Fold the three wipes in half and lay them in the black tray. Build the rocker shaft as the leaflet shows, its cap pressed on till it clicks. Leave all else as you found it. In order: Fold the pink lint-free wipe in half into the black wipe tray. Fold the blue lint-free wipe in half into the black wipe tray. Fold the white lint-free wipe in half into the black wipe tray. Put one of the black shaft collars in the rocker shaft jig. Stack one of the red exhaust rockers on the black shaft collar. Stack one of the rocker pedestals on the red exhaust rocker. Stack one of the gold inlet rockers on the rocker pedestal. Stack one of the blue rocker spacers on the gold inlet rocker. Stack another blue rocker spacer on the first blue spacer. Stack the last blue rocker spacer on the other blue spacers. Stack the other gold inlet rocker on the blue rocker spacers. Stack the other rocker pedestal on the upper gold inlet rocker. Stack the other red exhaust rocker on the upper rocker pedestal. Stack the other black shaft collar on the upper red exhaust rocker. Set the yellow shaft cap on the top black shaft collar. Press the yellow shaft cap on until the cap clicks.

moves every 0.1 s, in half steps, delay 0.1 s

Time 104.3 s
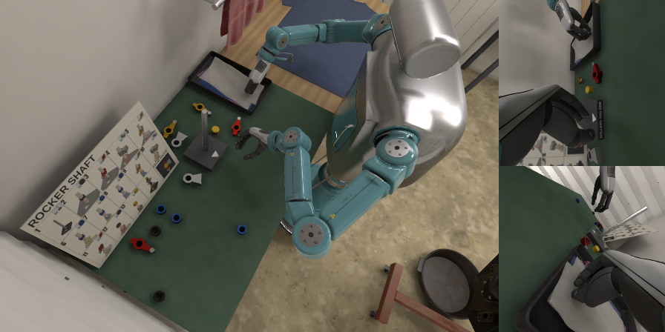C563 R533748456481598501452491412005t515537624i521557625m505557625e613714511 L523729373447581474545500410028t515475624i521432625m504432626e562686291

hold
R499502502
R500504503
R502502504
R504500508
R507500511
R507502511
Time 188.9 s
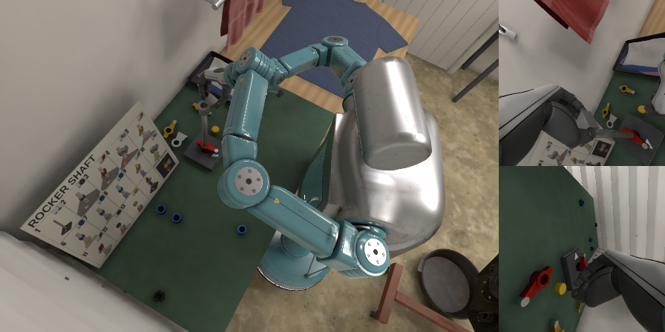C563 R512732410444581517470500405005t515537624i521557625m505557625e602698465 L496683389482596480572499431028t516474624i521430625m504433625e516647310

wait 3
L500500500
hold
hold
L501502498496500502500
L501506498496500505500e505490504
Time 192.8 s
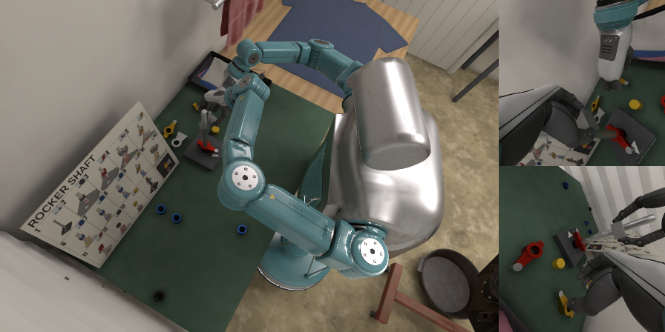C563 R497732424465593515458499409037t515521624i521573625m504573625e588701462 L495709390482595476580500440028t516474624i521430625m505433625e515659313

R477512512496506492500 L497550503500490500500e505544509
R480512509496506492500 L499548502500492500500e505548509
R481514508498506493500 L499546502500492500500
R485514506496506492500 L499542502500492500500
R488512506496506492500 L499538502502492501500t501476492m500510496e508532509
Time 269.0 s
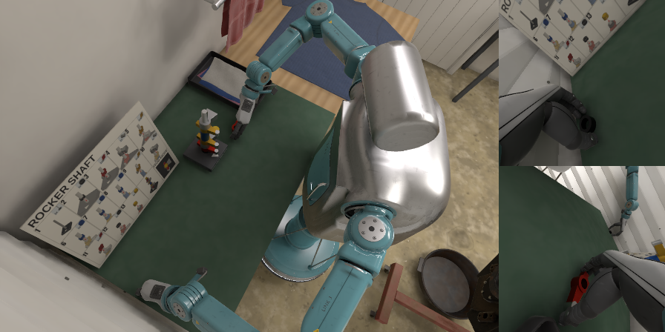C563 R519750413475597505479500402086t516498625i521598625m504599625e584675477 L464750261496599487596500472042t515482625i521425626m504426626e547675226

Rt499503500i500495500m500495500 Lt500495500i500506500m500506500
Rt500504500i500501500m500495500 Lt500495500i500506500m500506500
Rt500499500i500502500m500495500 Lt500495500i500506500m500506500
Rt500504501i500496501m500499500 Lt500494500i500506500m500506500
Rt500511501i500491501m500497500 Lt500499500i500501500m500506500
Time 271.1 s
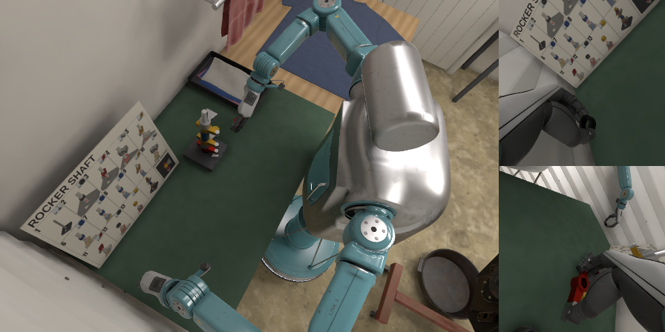C563 R521736411476597509464500407075t514503625i521595626m504590626e588669479 L465737267494599488592500461024t516474624i522434625m504436625e549671225

R521446481500532500500 L516448582501528498500t501483496i499511497
R519446480500532500500 L516450585501528498500
R515446481498532499500 L517452584500528500500e472482519
R508446484498532499500 L517456578500528500500e475486518
R501446486500532500500 L515460571500526500500e474488520
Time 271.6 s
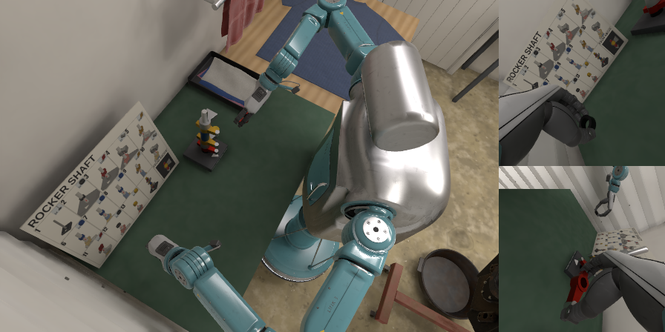C563 R526722407479597516439500421075t516503625i521595626m504590626e589666479 L469723288492599490579500439024t516474625i522435625m504435625e544668228

R497446487500532500500 L514462568501524498500
R496448486500532500500 L513464567501524498500
R496444486500530500500t500515500e463466483 L514462568500526500500
R496444486500530500500e462460480 L514464568500526500500
R494446485500530500500e460458476 L514466568500524500500
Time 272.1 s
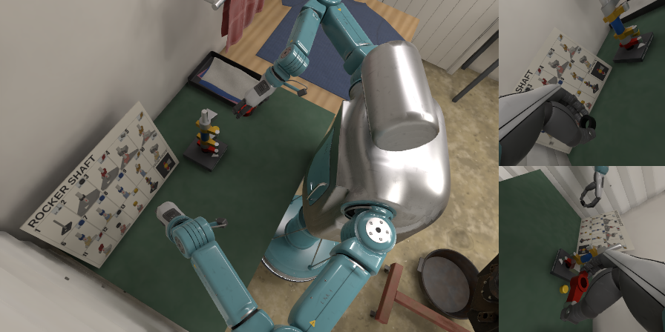C563 R526708404485597521419500442075t516503625i521595626m504590626e580659476 L473713306490599492563500422024t516474625i522435625m504435625e536665234

R494448482500532500500 L513468567502524501500
R494452482500532500500 L512474561503522500500
R491454480500532500500 L510478554501520498500
R486456476500530500500 L509482543500516500500
R479458475500530500500 L508488532500512500500
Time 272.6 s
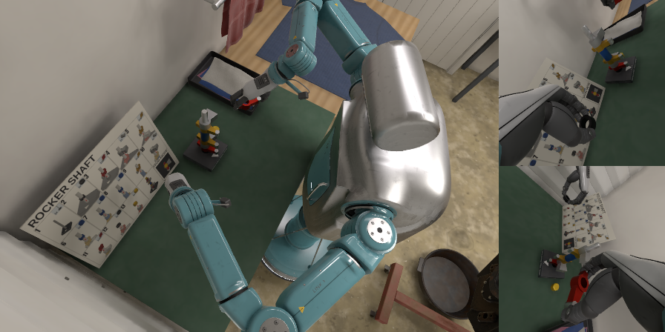C563 R524695399491597524406500467075t515503625i521595626m504590626e569649467 L476706323488599494545500411024t516474625i522435625m504435625e529663242

R461460471500530500500 L503494515
R444460467500532500500 L501498506
R432464466500532500500e453466431
R428470468502530501500e457472429
R433482471502526501500e464482437
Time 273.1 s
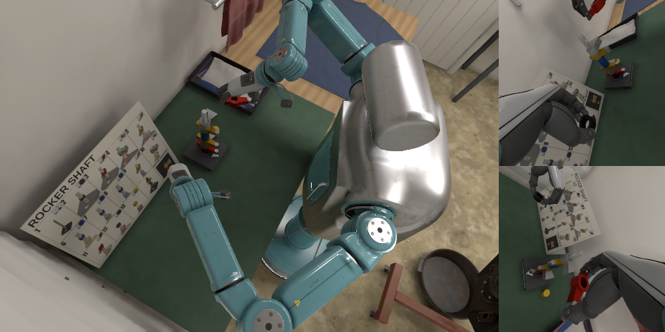C563 R513684392499597526400500495075t515503625i521595626m504590626e557640452 L477704327488599495540500408024t516474625i522435625m504435625e527662245

R441492475500522500500
R451496478499516502500
R457502480500510503500
R461504484500508503500
R467506486500506500500
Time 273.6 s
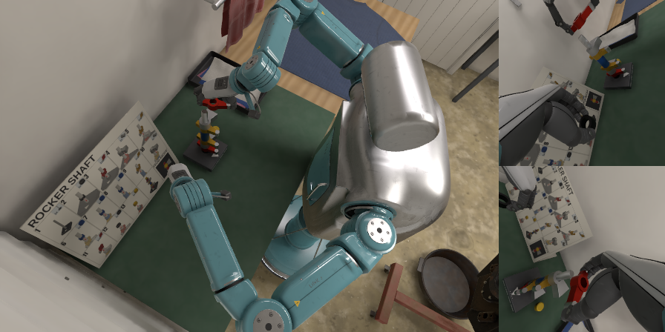C563 R499682385504597526401500514075t515503625i521595626m504590626e549638438 L477704327488599495540500408024t516474625i522435625m504435625e527662245

R478506490500504500500
R485506493499504502500
hold
hold
R500500500
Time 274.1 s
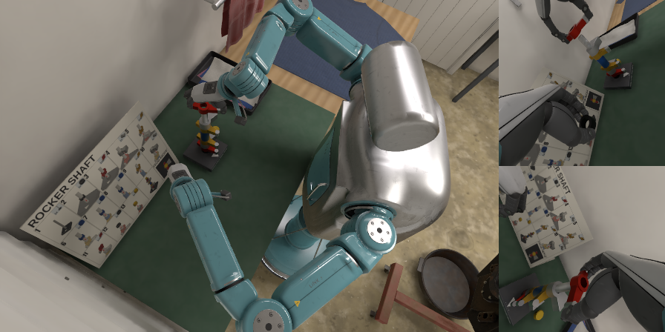C563 R493683383505597525402500518075t515503625i521595626m504590626e546639433 L477704327488599495540500408024t516474625i522435625m504435625e527662245

hold
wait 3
R504500501497500500500
R506504502493500502500
R503508503
R502510501
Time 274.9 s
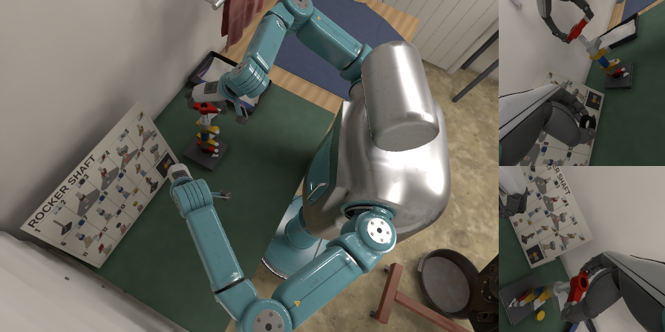C563 R494684383504597523402500518075t515503625i521595626m504590626e546639434 L477704327488599495540500408024t516474625i522435625m504435625e527662245

R501512498
R500512500
R500512500
R500510500
R500506500
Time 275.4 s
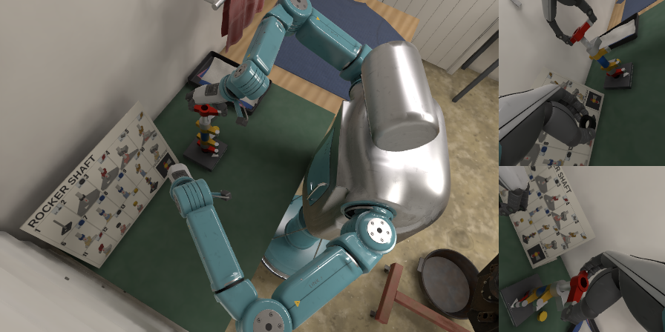C563 R494687383503597522402499518075t515503625i521595626m504590626e546641435 L477704327488599495540500409024t516474625i522435625m504435625e527662245

R500502500
hold
Lt502483495
hold
R500504500500504500500
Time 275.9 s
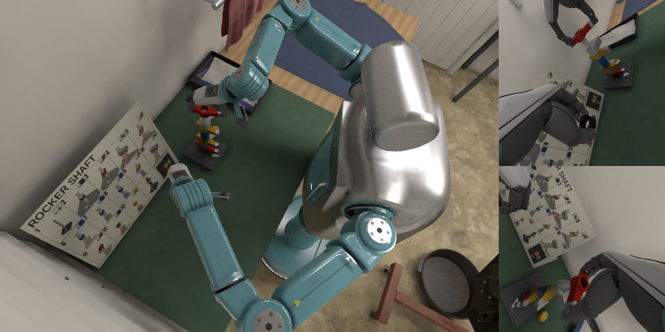C563 R494688383503597522402499518075t515503625i521595626m504590626e546642435 L477704327488599495540500408024t516474624i522434625m504435625e527662245

R498512499500512500500
R500520497500520500500
R498524496500524500500
R498526496500528500500
R497524497500528500500e490504474
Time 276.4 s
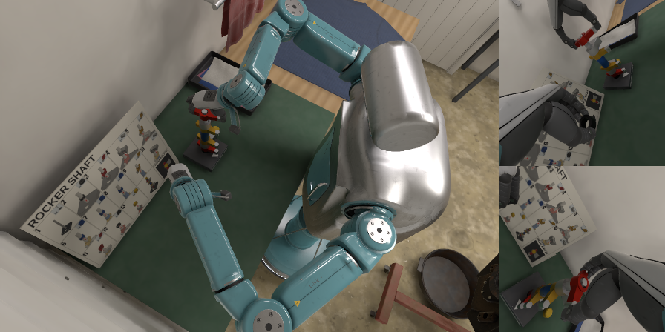C563 R494692382507597521405500532075t515503625i521595626m504590626e544643432 L477704327488599495540500409024t517474624i522434625m504435625e527662245

R498520499500526500500
R498514499500522500500
R498512499500514500500
R498508499
R500504500
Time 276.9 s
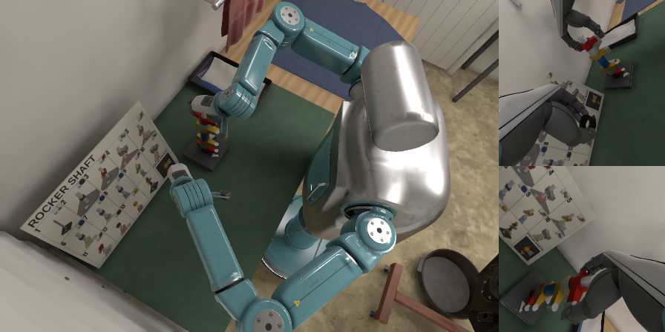C563 R493697382511598519413500550075t515503625i521595626m504590626e542645426 L477704327488599495540500408024t517474624i522434625m504435625e527662245

hold
R500500500
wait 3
Rt500507501i500493501
Rt500501500i500499500
Rt500499500i500501500m500501500
Rt500499500i500502500m500502500
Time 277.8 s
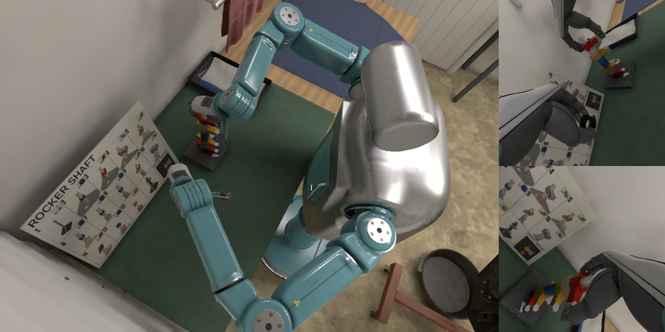C563 R493697382511598519413500549077t515501625i521596626m504590626e542645426 L477704327488599495540500409024t517474624i522434625m504435625e527662245

Rt500498500i500502500m500503500 Lt500483495
Rt500498500i500502500m500504500
Rt500493500i500505500m500511500
Rt500493500
Rt500495499i500502500
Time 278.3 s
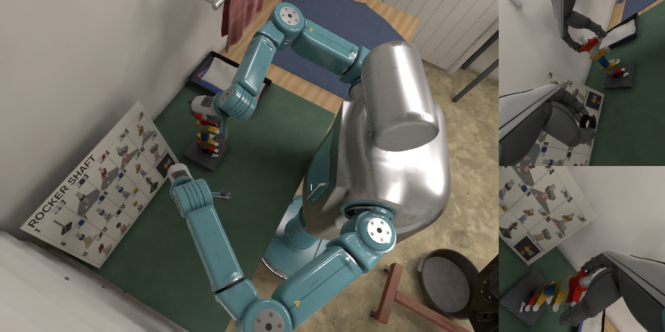C563 R493697382511598519413500549090t515495625i522602625m504599626e542645426 L477704327488599495540500409024t516474624i522434625m504435626e527662245

Ri500499500
Rt500498500
hold
hold
R500482500
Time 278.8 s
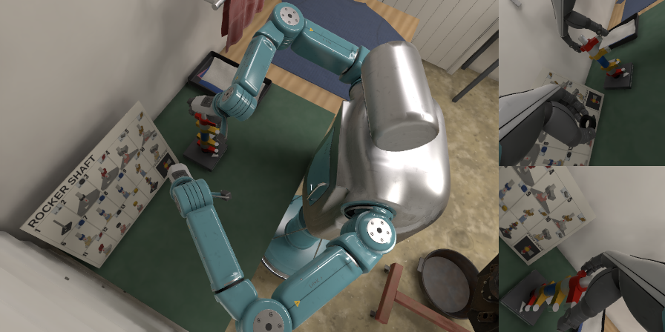C563 R493697382511598519413500549096t515491624i521602625m504602626e542645426 L477704327488599495540500408024t516474624i522434625m504435626e527662245

R500464500501500498500e508470493
R500448500504498498500e513452487
R503444500504496498500e514452489
R505458504503494497500e512472502
R511478514501494498500
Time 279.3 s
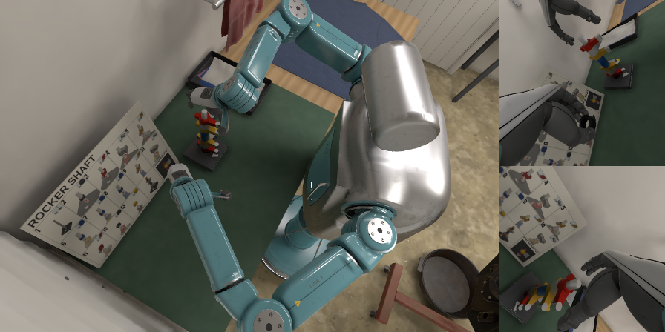C563 R493686382512597522412500548096t515491624i521602625m504602626e544638425 L477704327488599495540500409024t516474624i522434625m504435626e527662245

R528494541500492500500e525482551
R548502565499488502500e544472579
R561506583497488500500
R564508586497488500500
R549514570496488499500
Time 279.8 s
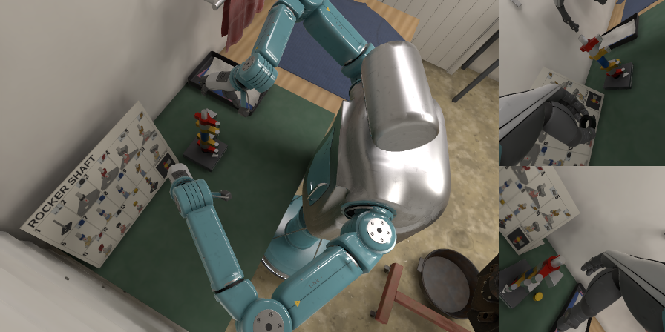C563 R504686396509597522408500539096t515491624i521602625m504602626e552633440 L477704327488599495540500408024t516474624i522434625m504435626e527662245

R528522551494488501500 L499498502
R509544536494488501500 L503486513500502500500
R500570528494490501500 L507468529500506500500e488478521
R493592525493490502500 L511452547500508500500
R490604522492490504500 L513442557500508500500
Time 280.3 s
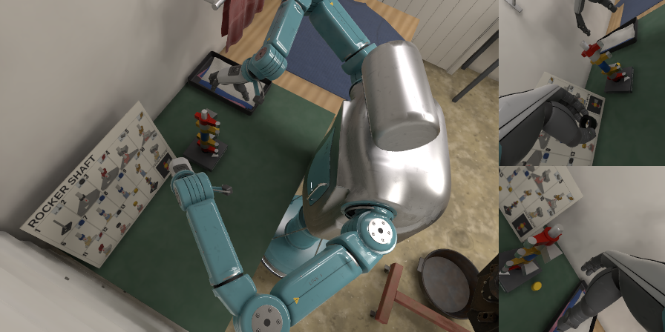C563 R509697408506598518404500529096t515491624i521602625m504602626e561640457 L478699331488599496538500407024t516474624i522434625m504435626e525661247

R488606518490488502500 L515444564501508498500
R484598513492488501500 L515446564501510498500
R484586507493492502500 L516456562500510497500
R483576502495494503500 L515464561501508498500
R481570495496494502500 L515478561501508498500e484478551
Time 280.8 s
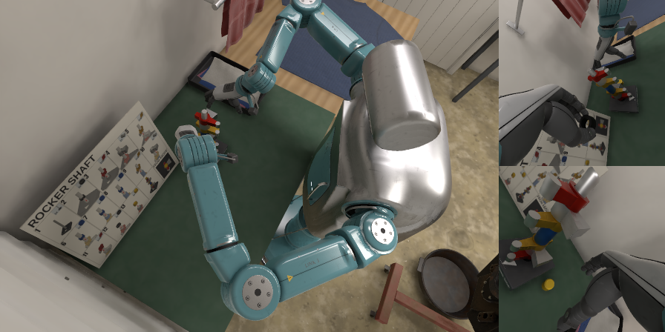C563 R505723411503599511402500521096t515491624i521602625m504602626e562656464 L482686348489599497530500405024t516474624i522434625m504435626e520654259

R479566491496494502500 L514488563500508500500
R479556488496494502500e484530487 L514494563500506500500
R482548488496494502500e488520490 L515496561502504501500
R484536487497496500500 L516498559502504501500
R488526490497498500500 L516498559500504500500
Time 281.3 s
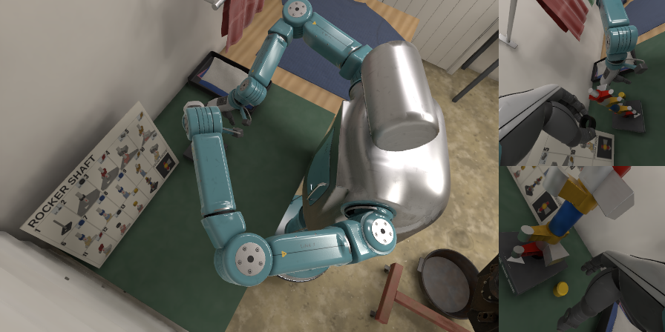C563 R500738409501600508401500515096t515491624i521602625m504602626e559665461 L486684364489599498525500403024t516474624i522434625m504435626e516650273

R494514495 L515498561500504500500
L515500558502504501500
L514500553502504501500
L513500547500504500500
L510498539
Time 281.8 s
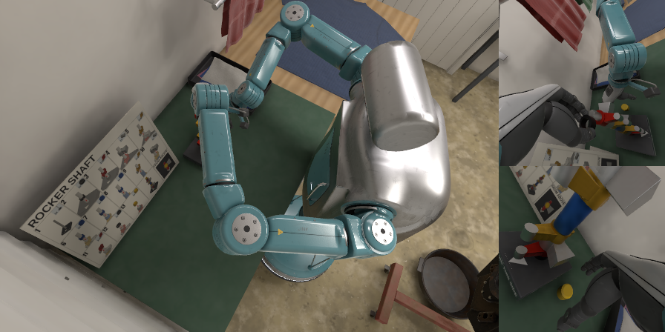C563 R499741407501600507401500515096t515491624i521602625m504602626e558667460 L490683379489599498521501402024t516474624i522434625m504435626e514649286

L506500528e502494523
L503500513e502490510
Le500498503
L500500500
Lt500484496i499512497m501507497
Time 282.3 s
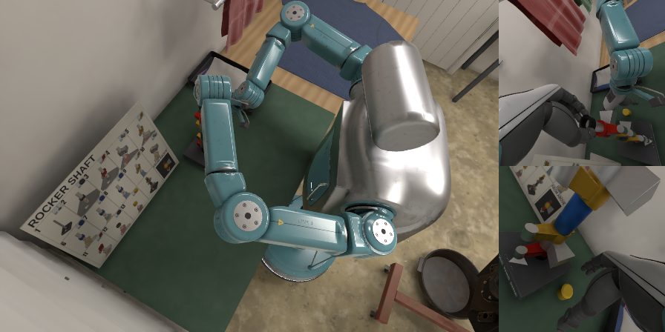C563 R499741407501600507401500515096t515491624i521602625m504602626e558667460 L491683384489599498521500402024t516474624i522434625m504435626e514648292

hold
hold
hold
R498504499t500507500i500494500m500495499 L500504500503502500500
R498510499t500513500i500488500m500490499 L500508500
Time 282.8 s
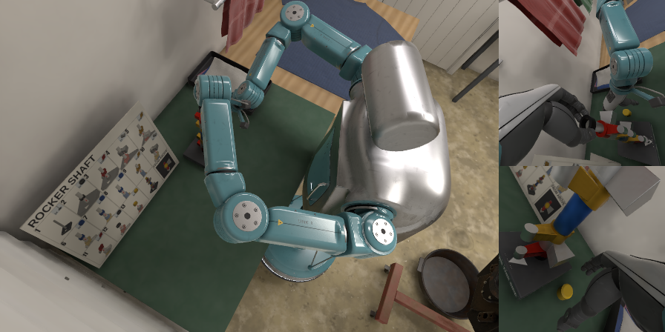C563 R498741407501600507401500515095t515492624i521601625m504602626e558667460 L491683384489599498520501402024t516474625i522435626m505436625e514648292

R500518497t500512500i500488500m500488500 L500514500
R500522497t500512500i500488500m500487501 L500516500
R498522499t500512500i500488500m500488500 L500516500
R498522499t500506500i500495500m500490500 L500514500
R500522497t500504500i500496500m500495500 L500510500
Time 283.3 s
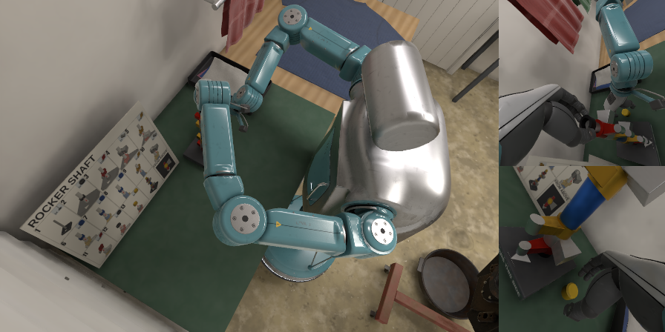C563 R498745407501600507401500515056t515511624i521581625m504583625e557670459 L491687384489599499520502402024t516474625i522435626m505436625e514651291

R498522499t500501500m499500500
R498516499t500507500i500494500m500499500
R500512500t500499500i500499500
Rt500506500i500496500m500496500
Rt500499500i500502500m500499500
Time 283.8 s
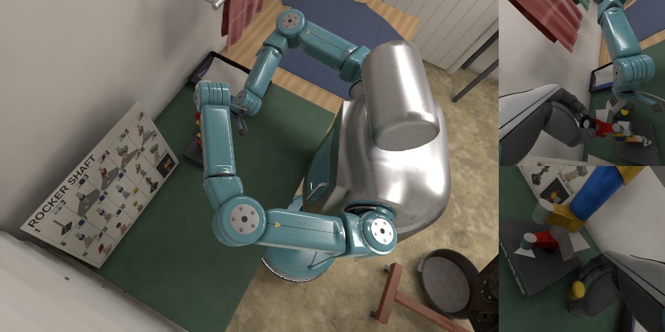C563 R498750407501600507401500515048t515515624i521577625m504579625e557673458 L491688384489599499520502402024t516474625i522435626m505436625e514651291

hold
hold
L500508500
L500514500
L501516498
